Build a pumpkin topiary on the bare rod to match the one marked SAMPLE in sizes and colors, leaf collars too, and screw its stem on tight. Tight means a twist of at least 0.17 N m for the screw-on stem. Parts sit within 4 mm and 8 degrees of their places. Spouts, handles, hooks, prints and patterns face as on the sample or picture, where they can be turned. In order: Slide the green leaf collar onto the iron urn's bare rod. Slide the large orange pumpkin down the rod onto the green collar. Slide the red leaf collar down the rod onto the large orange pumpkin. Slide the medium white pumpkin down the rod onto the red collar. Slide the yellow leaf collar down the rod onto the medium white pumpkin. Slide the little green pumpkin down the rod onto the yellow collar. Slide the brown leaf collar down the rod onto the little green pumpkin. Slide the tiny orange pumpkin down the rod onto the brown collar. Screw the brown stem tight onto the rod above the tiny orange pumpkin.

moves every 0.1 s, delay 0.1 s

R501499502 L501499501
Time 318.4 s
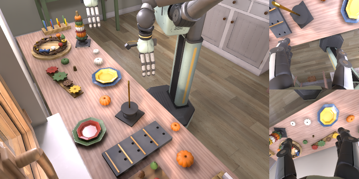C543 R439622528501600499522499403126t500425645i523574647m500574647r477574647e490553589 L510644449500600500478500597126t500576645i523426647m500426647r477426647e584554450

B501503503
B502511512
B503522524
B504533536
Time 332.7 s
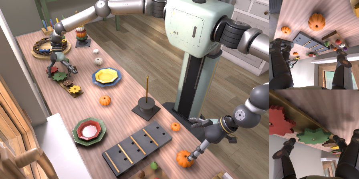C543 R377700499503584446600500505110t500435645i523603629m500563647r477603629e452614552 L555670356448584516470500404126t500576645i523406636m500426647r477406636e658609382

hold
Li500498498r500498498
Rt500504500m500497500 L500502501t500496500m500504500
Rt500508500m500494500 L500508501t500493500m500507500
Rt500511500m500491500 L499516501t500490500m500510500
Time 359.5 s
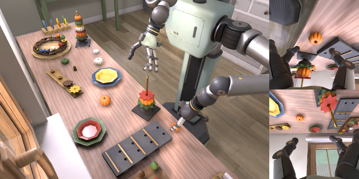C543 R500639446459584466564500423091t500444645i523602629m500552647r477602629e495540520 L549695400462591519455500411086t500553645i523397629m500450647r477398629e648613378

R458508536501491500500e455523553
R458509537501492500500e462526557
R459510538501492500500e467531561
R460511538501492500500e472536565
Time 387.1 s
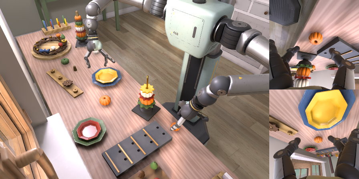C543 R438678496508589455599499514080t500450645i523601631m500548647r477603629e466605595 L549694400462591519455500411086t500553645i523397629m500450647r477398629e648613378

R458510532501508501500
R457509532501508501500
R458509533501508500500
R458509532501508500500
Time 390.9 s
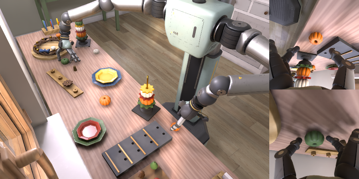C543 R371705548488591459596500471070t500455645i523602630m500542647r477603629e456614575 L549694400462591519455500411086t500553645i523397629m500450647r477398629e648613378

hold
R502498499
hold
hold
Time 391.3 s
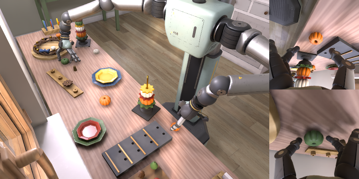C543 R372704547488591459596500471070t500455645i523601630m500542647r477603629e456614576 L549694400462591519455500411086t500553645i523397629m500450647r477398629e648613378

Rt500501500m500499500
Rt500505500m500495500
Rt500508500m500492500
Rt500511500m500489500
Rt500512500m500489500
Rt500503499i500501499m500496499r500499501
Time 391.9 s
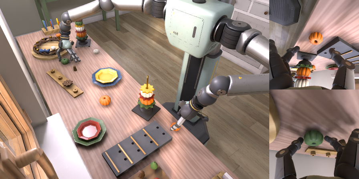C543 R372704547488591459596500471057t500461645i523601630m500536647r477603629e456614576 L549694400462591519455500411086t500553645i523397629m500450647r477398629e648613378

Rt500504499i500499501m500491498r500496504
Rt500507498i500495504m500486496r500494505
R501498500i500492506m500487497r500494505
R501492500t500510498i500493506m500486497r500494505
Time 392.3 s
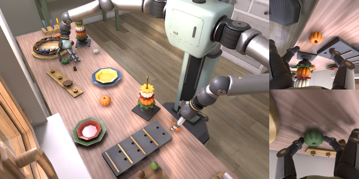C543 R372705547488591459596500471052t500463645i523600632m500533646r477600632e456614576 L549694400462591519455500411086t500553645i523397629m500450647r477398629e648613378

R502485500i500494505m500487498r500494505
R508476496i500493504r500494505
R515470490t500509499r500494504
R526471481
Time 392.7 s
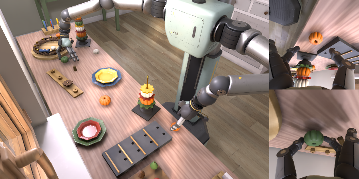C543 R373699547488591459596500471051t500464644i523592638m500533646r477593637e457611578 L549695400462591519455500411086t500553645i523397629m500450647r477398629e648613378

R535475474i500502499m500486497r500497502
R540477470r500496502
R540479469
R540480469
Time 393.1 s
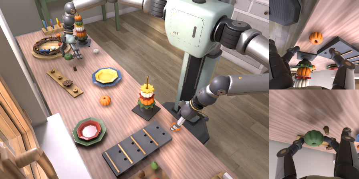C543 R386688536487590459595500470051t500464645i523586642m500533646r477588640e464607592 L549694400462591519455500411086t500553645i523397629m500450647r477398629e648613378

R540479469500499500500r500496502
R540479469r500495502
R541479469e504496504
R540480470r500496502e502495501
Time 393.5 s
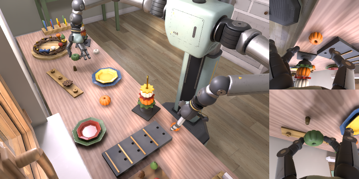C543 R403680522487590459596500471051t500464645i523588640m500533646r477583643e468607599 L549694400462591519455500411086t500553645i523397629m500450647r477398629e648613378

R540479469500500500500r500497502e500493499
R540479469
R540479469
R540480469
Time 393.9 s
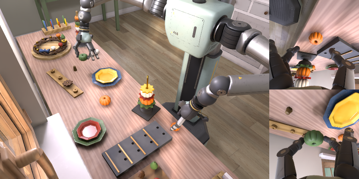C543 R419671508487591460595500470051t500464645i523589640m500533646r477579645e469605600 L549694400462591519455500411086t500553645i523397629m500450647r477398629e648613378

R539480469
R539480469
R539480470
R539480470500500500500
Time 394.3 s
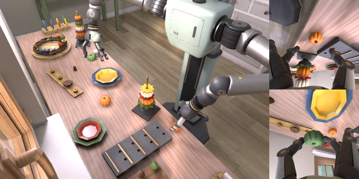C543 R436663494487591459596500470051t500464645i523589640m500533646r477578645e466600594 L549694400462591519455500411086t500553645i523397629m500450647r477398629e648613378

R540479469e490476473
R539479469
R539479470
R540481469
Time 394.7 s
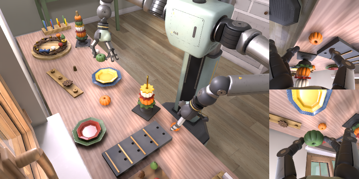C543 R453654481487591460596500470051t500464645i523589640m500533646r477578645e461591583 L549695400462591519455500411086t500553645i523397629m500450647r477398629e648613378

R539482469
R540483469e498473458
R541484469e502472455
R541485468e504474454
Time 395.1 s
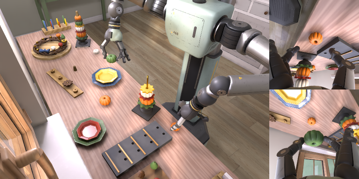C543 R470647467488591460596500471051t500464645i523589640m500533646r477578645e459580566 L549695400462591519455500411086t500553645i523397629m500450647r477398629e648613378

R541487468499500500500e507476453
R541488468e515469455
R541489468e520469454
R540491469e520477454
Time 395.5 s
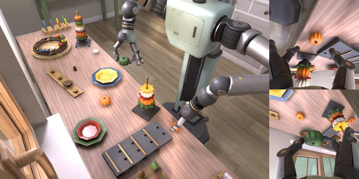C543 R488641452488591460596500470051t500464645i523589640m500533646r477578645e463568546 L549695400462591519455500411086t500553645i523397629m500450647r477398629e648613378

R540493469
R538494471
R534495475
R525496481
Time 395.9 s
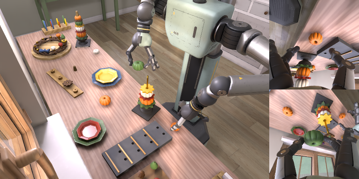C543 R505638438488591460596500470051t500464645i523589640m500533646r477578645e472559526 L549695400462591519455500411086t500553645i523397629m500450647r477398629e648613378

R517497488
R510497493
R506498497
hold
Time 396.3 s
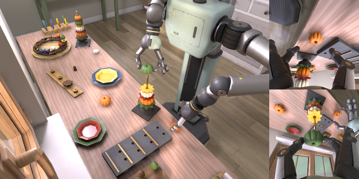C543 R514637431488591460596500470051t500464645i523589640m500533646r477578645e477557516 L549695400462591519455500411086t500553645i523397629m500450647r477398629e648613378

R501499501
hold
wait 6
R499499503
R499500503
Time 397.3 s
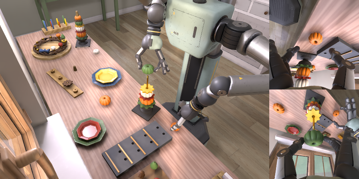C543 R515637431488591460596500471051t500464645i523589640m500533646r477578645e477557516 L549695400462591519455500411086t500553645i523397629m500450647r477398629e648613378

hold
hold
hold
R501504502e501500498
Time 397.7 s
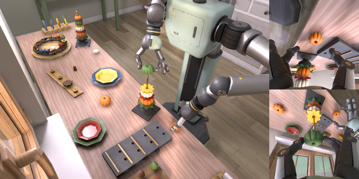C543 R514637431488591460596500471051t500464645i523589640m500533646r477578645e477558516 L549695400462591519455500411086t500553645i523397629m500450647r477398629e648613378

R501509502e500502496
R501511501e499504495
R501511501
R500510501
